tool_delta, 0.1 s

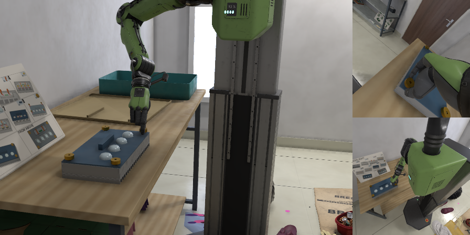R -107 393 1189, 0 100 -1, -6 -1 -100, 18, tips 13 25 125, 18 70 126, 7 44 70, -10 42 62. Base. Camera 461, 0 28 96, 100 -2 0

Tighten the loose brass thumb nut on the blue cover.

R500500500500500500491t484508500i515493500m500500499r500500500 B500500500
